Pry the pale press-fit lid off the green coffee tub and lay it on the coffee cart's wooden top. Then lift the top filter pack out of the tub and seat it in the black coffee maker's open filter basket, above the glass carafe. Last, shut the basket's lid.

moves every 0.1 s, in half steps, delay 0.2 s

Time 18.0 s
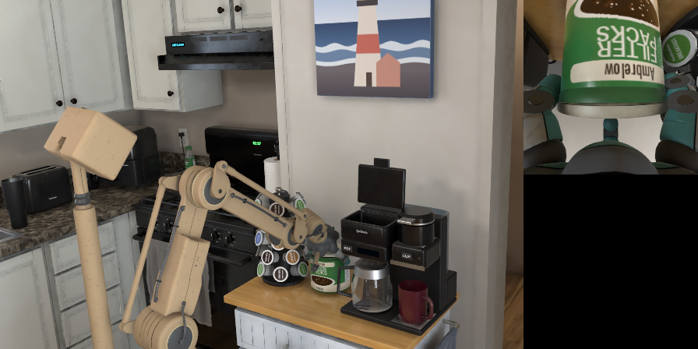C514 R544680708533564569436462566099t500426620i567539618m476514616e459595606

hold
R501504502t500523502i469483503
Rt500508502i489494503
Rt500499500i500500501
Ri500500501m499501500
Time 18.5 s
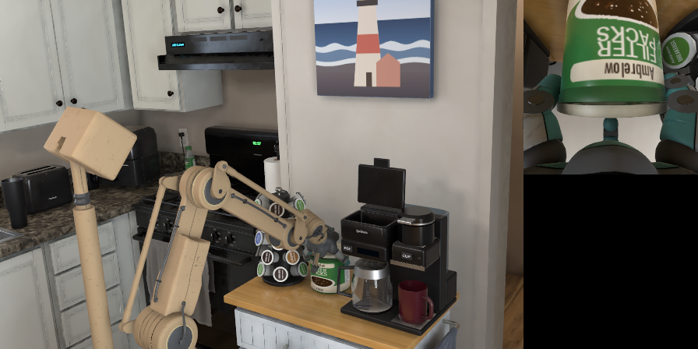C514 R544680707533564569436461566099t500426619i567539618m476514616e459595606

Rt500500501i500500501
Rt500500501m498501500
Rt500498501i501500501m497502501
Rt500495500i503502500m490506502
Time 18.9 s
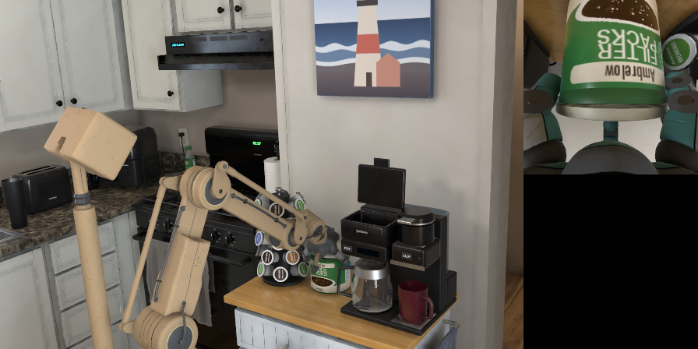C514 R544681707533565569436462566104t500423619i570540618m475515616e459596606

Rt500491497i506503497m483510503
Rt500487493i508505494m477513503
Rt500486491i508505493m475514502
Ri510506491m476514501
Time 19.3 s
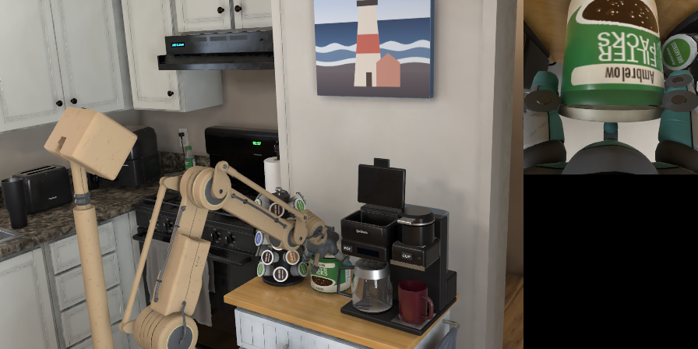C514 R544681708533564569436462566124t500415617i575544616m462522619e459596606

Rt500496497i507504494m480512500
Rt500501500i504502496m483510499
Rt500503502i500500499m486508498
Rt500503502i498499501m489506496
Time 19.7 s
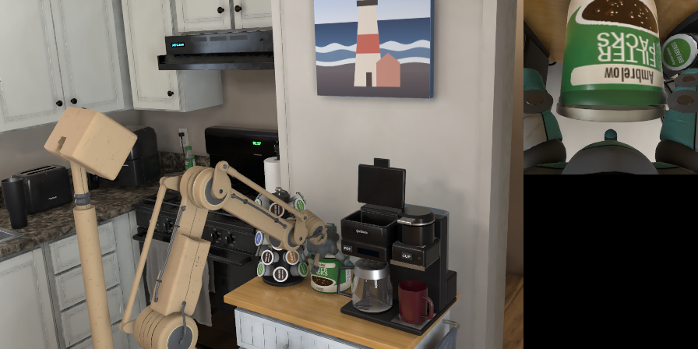C514 R544681708533564569436462566133t500406611i582547610m437537620e459596606

Rt500502502i498499502
Rt500503502i498499502
Rt500503502i498499502
R499500498498500501500t500503502i497498502
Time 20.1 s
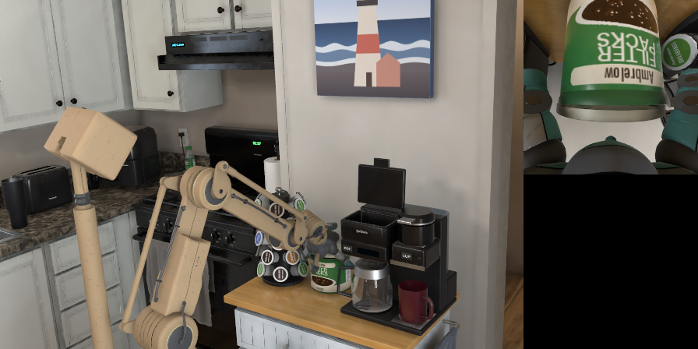C514 R544681708533564569436462566133t500409613i581547611m427542617e459596606

R498500497497500502500t500503502i497498503
R497498495495500503500t500503502i497498502
R497498495495500503500i497498502
R497500495494500501500i497498502
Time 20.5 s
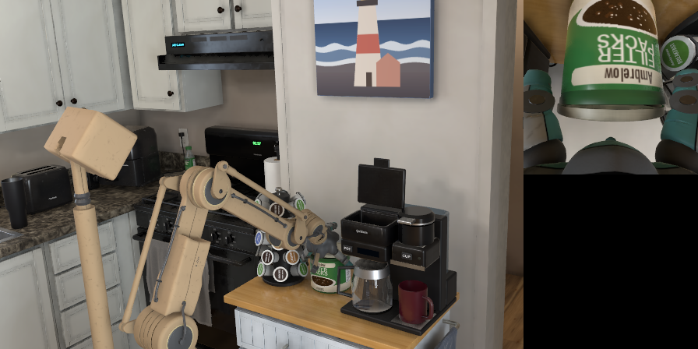C514 R543681707532566568436462567133t500413616i578545614m426543617e459595606

R497500495494500501500i498499502
R497498495495500503500
R497498495495502503500
R497500495495500503500
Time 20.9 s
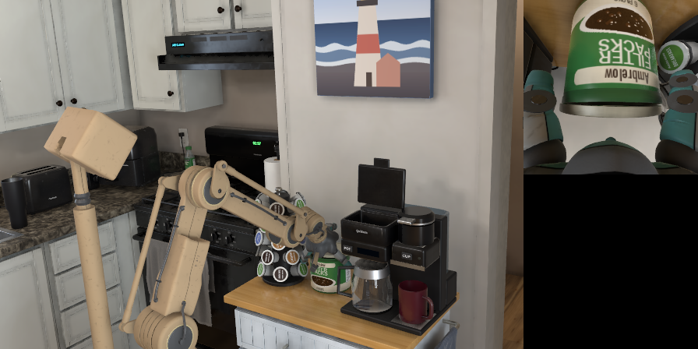C514 R543681706531570565437464569133t500414616i576544616m426543616e458595606

R495500496495500503500
R497498495495500503500
R498498497494500501500
R499498498492500502500
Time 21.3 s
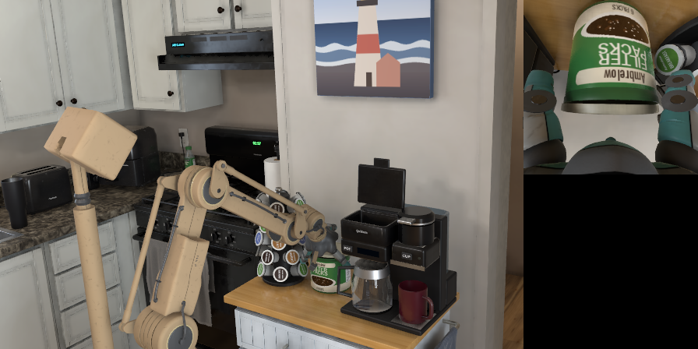C514 R542681705530573562438465570133t500414616i575543617m426543616e458595605

R499498498491500505500
R499498498488500507500
R500496500487500505500
R501496502487500505500
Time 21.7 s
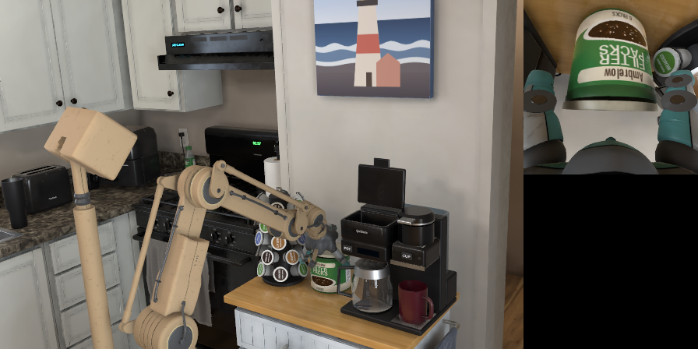C514 R542681705527578557439468572133t500414616i575543617m426543616e458595606

R499496503485500506500
R501496502486500508500
R501496502488500507500
R500496500487500505500
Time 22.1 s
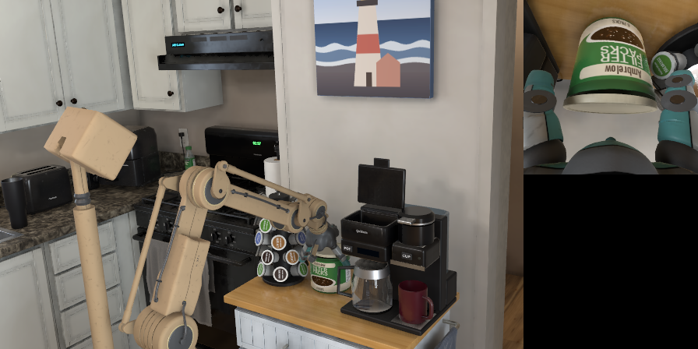C514 R542680705523584549440473575133t500414616i574543617m426543616e459596608

R500496500485500506500
R501496502485500506500
R503498505485500506500
R502500508483498507500
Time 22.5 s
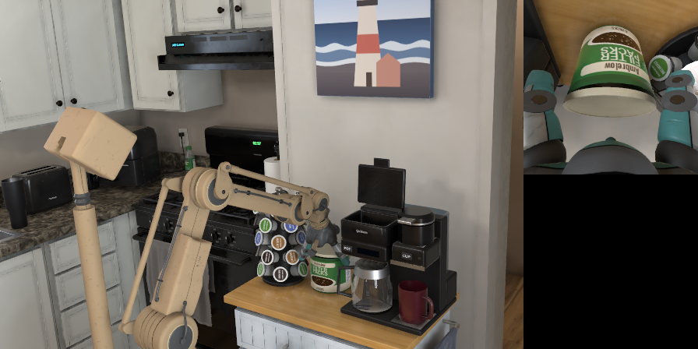C514 R542679705519590540441478578133t500414616i574543617m426543616e461597610

R504502507482498508500
R505504509482498508500
R503504510482498508500
R503502510483498507500
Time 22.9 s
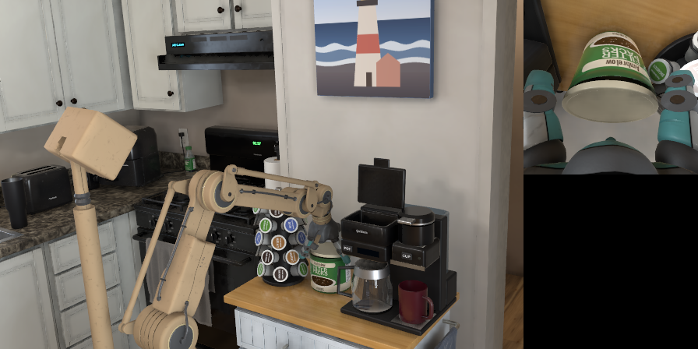C514 R543680707513595528441485580133t500414616i574543617m426543616e464601615

R505502509483500507500
R505502509482500508500
R503504510482498508500
R505504509482498508500
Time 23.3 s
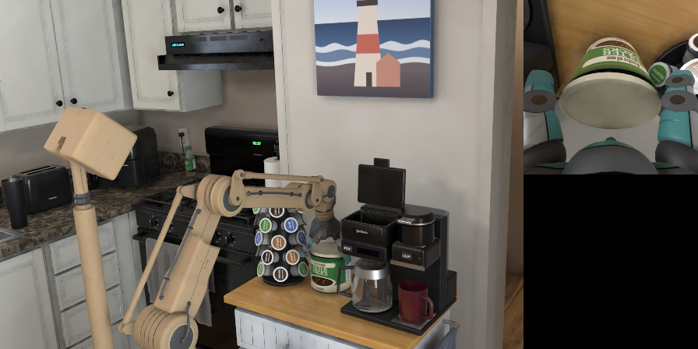C514 R544680709507599515442492581133t500414616i574543617m426543616e469606621

R504502507483498507500
R502502508485500506500
R501502506488500507500
hold
